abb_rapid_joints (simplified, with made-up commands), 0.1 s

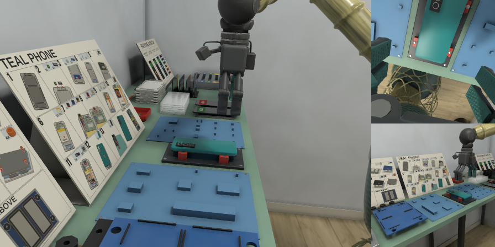R joints 133 10 74 106 -51 -74 64, 535 186 136, 1 0 -100, 35 -93 0, 112. Torso joints 443. Camera 309 859 338, 42 -84 -34, -89 -46 4
MoveAbsJ [132.5,9.8,73.6,106.3,-50.9,-73.8,63.7], v10, fine, tool0;
g_MoveTo 111.9;
Set_torso [442.5];

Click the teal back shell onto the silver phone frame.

Stop;
